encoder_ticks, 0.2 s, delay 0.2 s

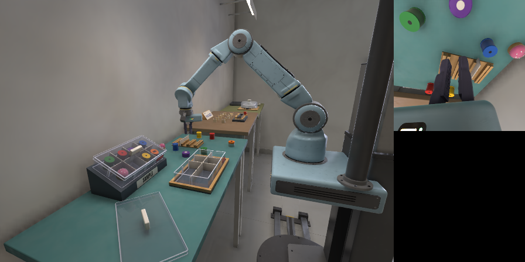R joints 5 39 10 97 -23 53 56, 596 15 114, 0 -1 -100, 87 49 -1, 13. Torso joints 504. Camera 192 870 375, 36 -89 -27, -93 -37 -3
2104,2489,2159,3153,1786,2646,2688,13,504

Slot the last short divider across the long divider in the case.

2132,2581,2087,2973,1828,2736,2781,13,504
